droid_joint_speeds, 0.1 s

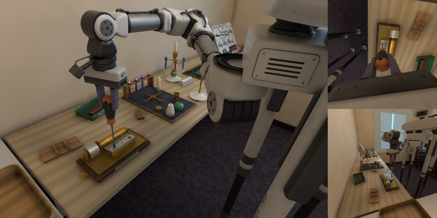R joints 64 109 -72 128 116 -92 -23, 584 30 1035, -1 0 -100, 100 -1 -1, 31. Torso joints 627. Base. Camera 277 458 1348, 25 -81 -54, -95 -32 5

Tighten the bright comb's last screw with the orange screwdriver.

[0.03, 0.08, -0.04, -0.01, 0.04, 0.09, 2.00, 1.00, 0.001, 0.000, 0.000, 0.00]
